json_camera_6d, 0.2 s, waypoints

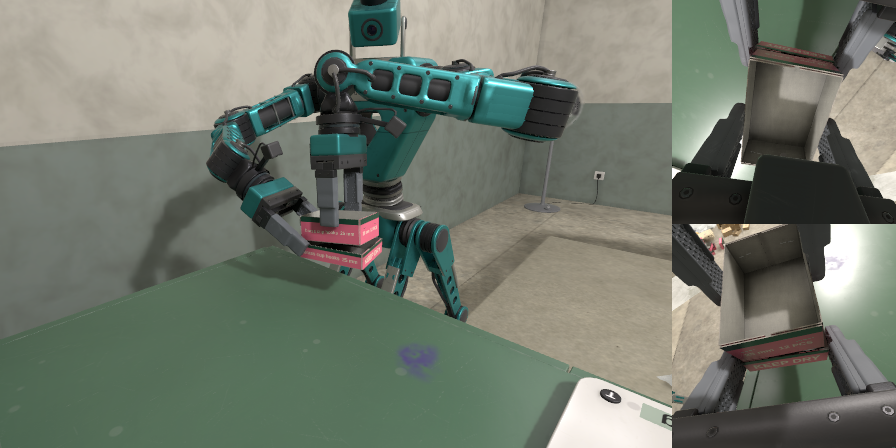R -38 22 631, 74 64 -21, -48 29 -83, 75. L 9 -15 597, 3 98 19, 48 -18 85, 70. Camera 315, -2 -95 -32
{"right": {"position": [-0.038, 0.022, 0.631], "rotation": [0.470, -0.715, -0.518, -0.477, 0.288, -0.830], "gripper": 0.075}, "left": {"position": [0.009, -0.015, 0.597], "rotation": [-0.874, -0.064, 0.482, 0.485, -0.185, 0.855], "gripper": 0.070}}

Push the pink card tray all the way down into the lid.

{"right": {"position": [-0.038, 0.021, 0.630], "rotation": [0.469, -0.714, -0.520, -0.479, 0.289, -0.829], "gripper": 0.072}, "left": {"position": [0.010, -0.009, 0.597], "rotation": [-0.874, -0.080, 0.479, 0.484, -0.216, 0.848], "gripper": 0.066}}
